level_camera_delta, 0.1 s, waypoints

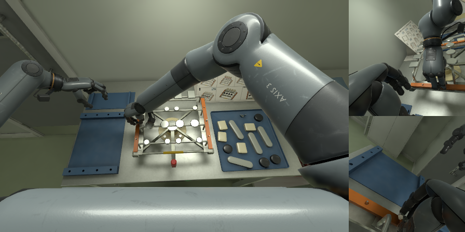R -180 645 341, -2 100 -2, -100 -2 8, 11, tips 16 29 124, 24 57 126, 6 57 124, -13 42 58. L -322 523 376, 23 97 -12, -76 10 -64, 50, tips 16 -13 124, 27 -80 125, 6 -80 125, -13 -40 67. Base. Head 0 60. Camera 753, 0 87 50, 100 0 0

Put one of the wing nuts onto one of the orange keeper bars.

R500495500500500499512t501495499i501510499m500509500r500499504 L500500500500500500499t500500500i500500500r500500498 B500500500 E504500
